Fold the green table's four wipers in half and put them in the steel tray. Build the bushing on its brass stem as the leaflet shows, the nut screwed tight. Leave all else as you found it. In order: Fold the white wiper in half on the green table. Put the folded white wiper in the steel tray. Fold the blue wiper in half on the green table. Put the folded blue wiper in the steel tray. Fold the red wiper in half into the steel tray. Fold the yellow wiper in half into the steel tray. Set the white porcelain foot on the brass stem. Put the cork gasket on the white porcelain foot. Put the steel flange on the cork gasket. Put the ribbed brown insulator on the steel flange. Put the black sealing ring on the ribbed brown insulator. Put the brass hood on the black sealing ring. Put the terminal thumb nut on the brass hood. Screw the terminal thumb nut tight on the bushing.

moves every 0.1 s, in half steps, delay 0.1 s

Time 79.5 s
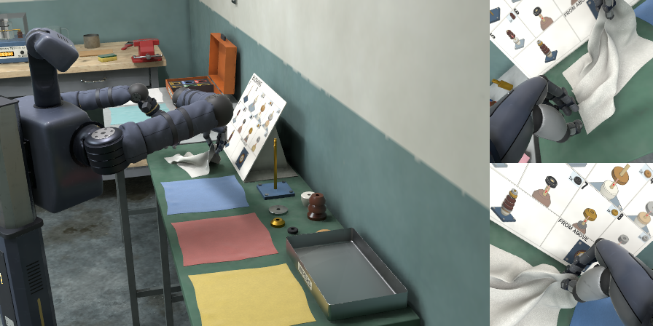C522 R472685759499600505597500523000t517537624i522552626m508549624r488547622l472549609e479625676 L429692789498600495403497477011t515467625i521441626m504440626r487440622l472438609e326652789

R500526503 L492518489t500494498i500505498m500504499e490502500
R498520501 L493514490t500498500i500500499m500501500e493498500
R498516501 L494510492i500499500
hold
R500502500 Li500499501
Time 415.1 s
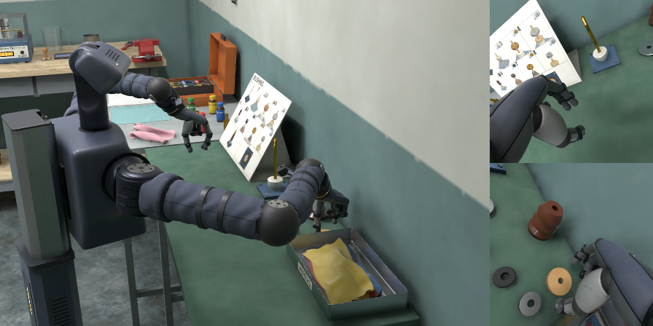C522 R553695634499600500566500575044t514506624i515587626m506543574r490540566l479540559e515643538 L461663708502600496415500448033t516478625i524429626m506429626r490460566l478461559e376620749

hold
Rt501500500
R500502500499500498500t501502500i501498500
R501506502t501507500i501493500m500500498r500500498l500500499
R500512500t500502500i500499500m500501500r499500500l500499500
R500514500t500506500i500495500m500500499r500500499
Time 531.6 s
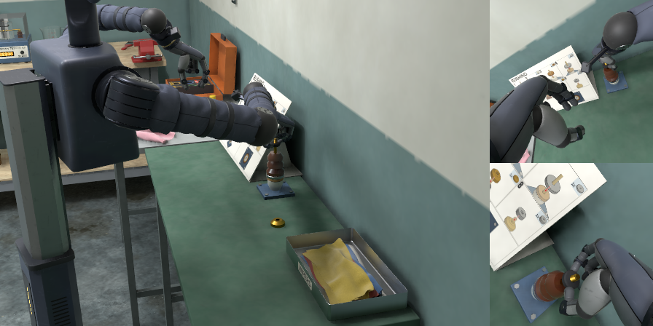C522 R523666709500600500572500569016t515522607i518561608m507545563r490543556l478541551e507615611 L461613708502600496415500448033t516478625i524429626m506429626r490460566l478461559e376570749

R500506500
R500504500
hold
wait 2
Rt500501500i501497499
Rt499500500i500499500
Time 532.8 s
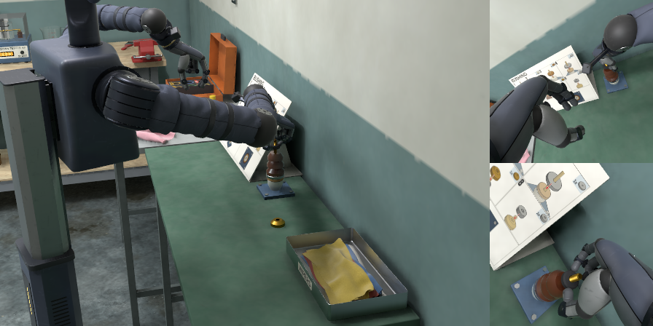C522 R523667710500600500572500569021t516519607i518564608m507545563r490543556l478541551e507616611 L461613708502600496415500448033t516478625i524429626m506429626r490460566l478461559e376570749

Rt501497501i499511499m500498507r500499504l500498505
Rt501502498m500500505r500499503l500499503
Rt501503497m500500506r500499505l500500502
Rr500499505l501500502
hold
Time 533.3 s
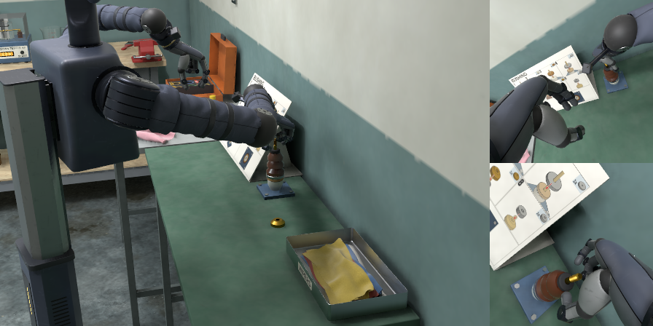C522 R523667710500600501572500569031t516515608i516578607m507543571r490540561l478539556e507616611 L461613708502600496415500448033t516478625i524429626m506429626r490460566l478461559e376570749

Rr500500502l501500502
Rl500500502
hold
R503498493
R510496483498502501500
R521494470
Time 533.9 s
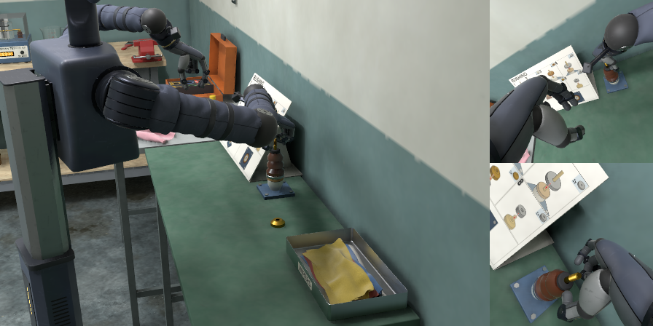C522 R523667709500600500572500569030t516516607i516578607m507543574r490540566l478539559e507616610 L461613708502600495415500448033t516478625i524429626m506429626r490460566l478461559e376570749

R527492459500502500500e523492464
R523494447500504500500
R512498437500504500500
R503506432500504500500
R497512431500506500500
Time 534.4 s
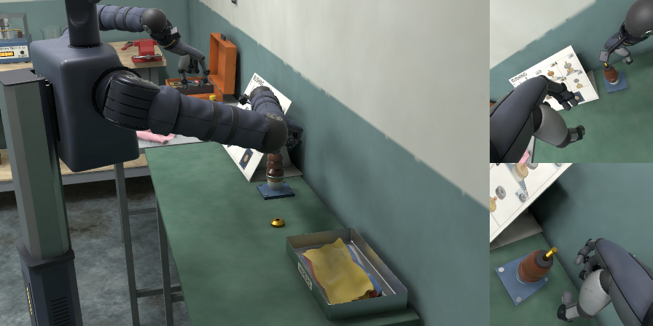C522 R528666695500600500575500567030t516516607i516578607m507543574r490540566l478539559e513616599 L461613708502600495415500448033t516478625i524429626m506429626r490460566l478461559e376570749

R492520430498506501500
R490526431498506501500
R490530431498506501500e506512439
R490530434500506500500e504508440
R488534435500506500500
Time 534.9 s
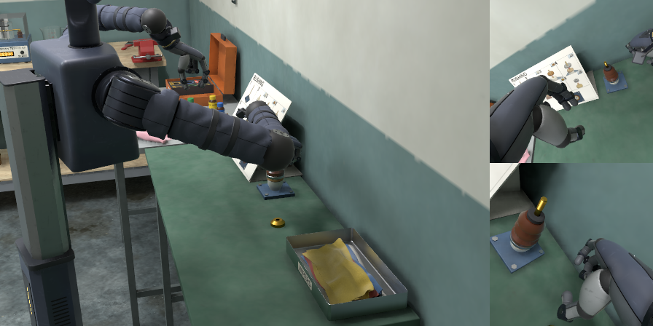C522 R526671678500600500578500563030t516516607i516578607m507543574r490540566l478539559e515620582 L461613708502600495415500448033t516478625i524429626m506429626r490460566l478461559e376570749

R486536436500508500500
R486540436500508500500
R486544439500508500500
R485550444500506500500
R488554452499504498500
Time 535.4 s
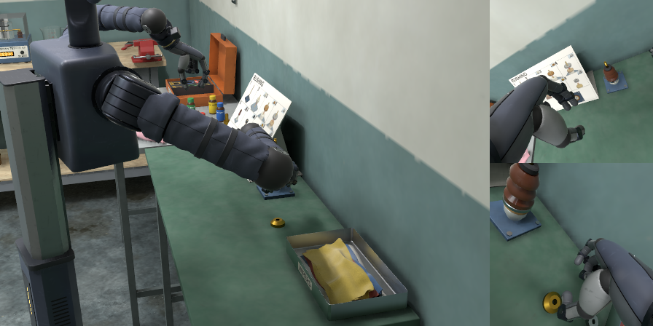C522 R522683660500600501583499556030t516516607i516578607m507543574r490540566l478539559e514624566 L461613708502600495415500448033t516478625i524429626m506429626r490460566l478461559e376570749

R493556463499504498500
R497554478e490514485
R499548488
R501538494
R499526498
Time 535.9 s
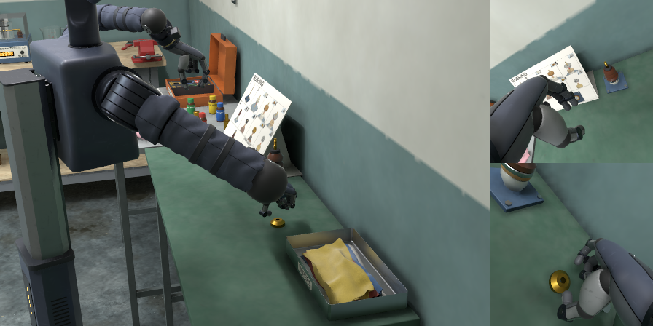C522 R521696653501600500584499555030t516516607i516578607m507543574r490540566l478539559e510629560 L461613708502600496415500448033t516478625i524429626m506429626r490460566l478461559e376570749

hold
hold
hold
R500502500
R500504500
R500508500
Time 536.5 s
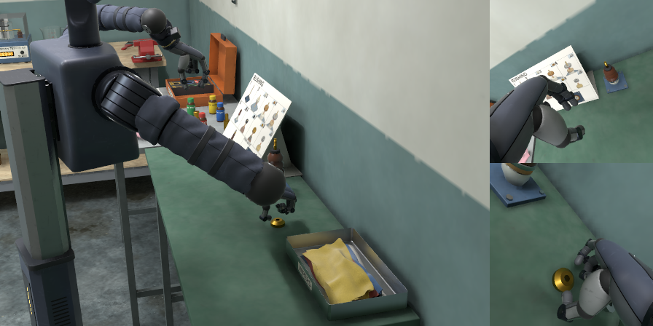C522 R521699653501600500584499555030t516516607i516578607m507543574r490540566l478539559e509631560 L461613708502600496415500448033t516478625i524429626m506429626r490460566l478461559e376570749

R500510500
R500510500
R500510500
R500512500
R500512500
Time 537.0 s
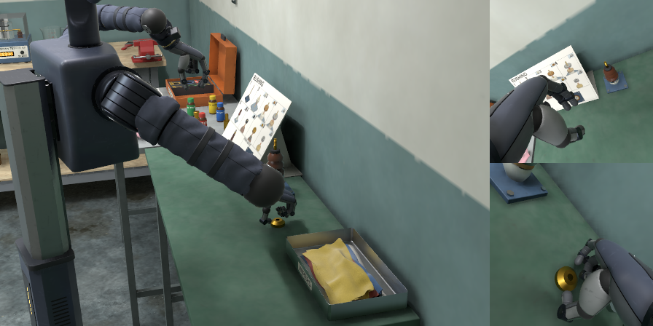C522 R521702653501600500584499555030t516516607i516578607m507543574r490540566l478539559e509632561 L461613708502600496415500448033t516478625i524429626m506429626r490460566l478461559e376570749

R500510500
R499510498
R499510498
R500508500
hold
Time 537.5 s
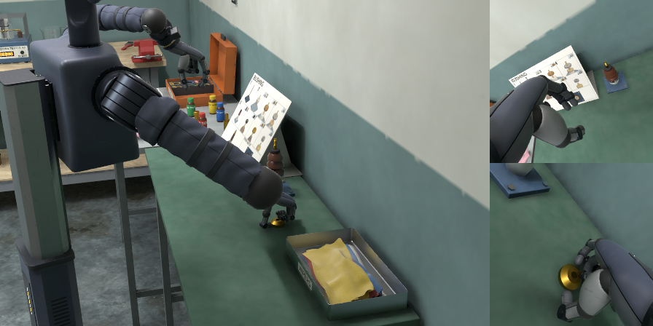C522 R521705652501600500584499555030t516516607i516578607m507543574r490540566l478539559e508633561 L461613708502600496415500448033t516478625i524429626m506429626r490460566l478461559e376570749

hold
hold
R500500500
R500502500
R500504500
R500504500
hold
hold
Rt501500500
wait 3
Rt501504499i500496500
Rt501505499i500495500
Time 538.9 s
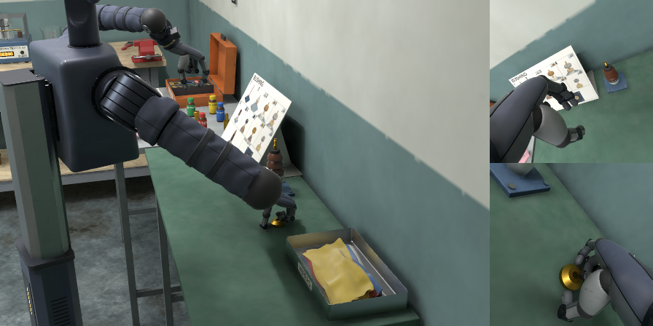C522 R521705653501600500584499555030t515516607i516578607m507543574r490540566l478539559e508634561 L461613708502600496415500448033t516478625i524429626m506429626r490460566l478461559e376570749

Rt501506499
Rt501504500i501495500
R499500498t500498500i500498500
Rt499500500m500500499
R499502498t500503499i501496499m500500497r500501498l501501498
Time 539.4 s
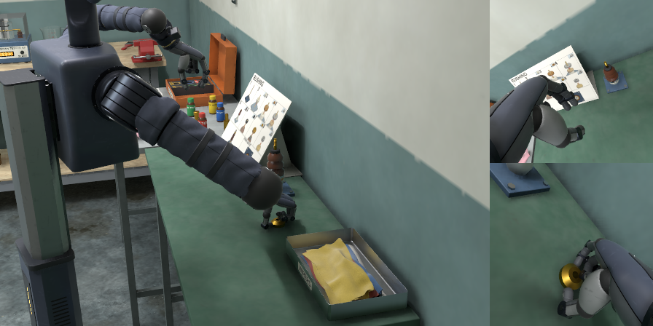C522 R521705653501600500584499555024t516519606i516574608m507543574r490540566l478539559e508634561 L461613708502600496415500448033t516478625i524429626m506429626r490460566l478461559e376570749

Rt500506499i501494498r500500497
Rm500500497l501501497
Rt501505499i501494498m500500497r500500497
Ri501494499m500500497r500500497l500500498
R500502500t501505499i501493499m500500497r500500497l500500498
Rt500503500i500495500m500500497r500500497l500500498
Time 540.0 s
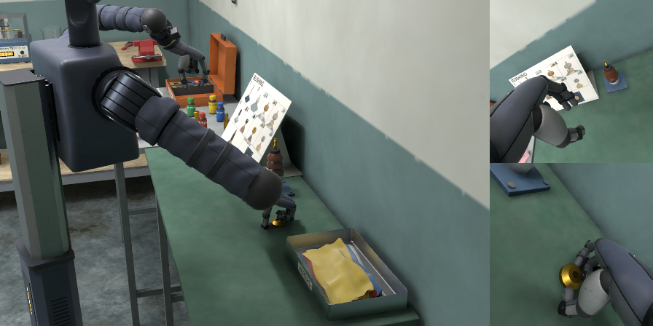C522 R521706652501600500584499555022t516521606i517573607m507543569r490540561l479540555e507634561 L461613708502600496415500448033t516478625i524429626m506429626r490460566l478461559e376570749

Rt500504499i500495499m500500497l500501498
Rt501505499i501494499m500500497r500501497l500501498
Rt501506499m500500497l500501498
Rm500501498l500501498
Rm500501498r500501499
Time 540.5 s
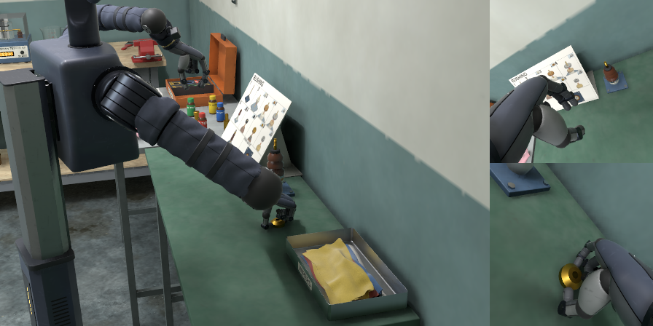C522 R521706652501600500584499555022t516521606i517573607m507544565r490541558l478541552e507634561 L461613708502600496415500448033t516478625i524429626m506429626r490460566l478461559e376570749

R498500501m500501499
R498498501
R500494500r499501499
R500492500t500505499
R500488500t500503499i500497499
R500486500t500502499m500500502r500500501l500499501
